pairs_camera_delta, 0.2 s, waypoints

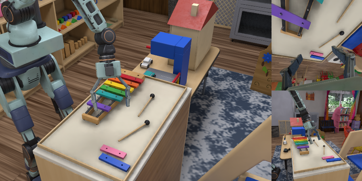R -97 65 1230, 9 99 13, 98 -11 18, 119. Camera 888, 0 -81 -58

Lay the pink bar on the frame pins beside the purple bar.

position x=+3 y=+25 z=-36 rotation rx=-0.4 ry=+7.9 rz=+5.2
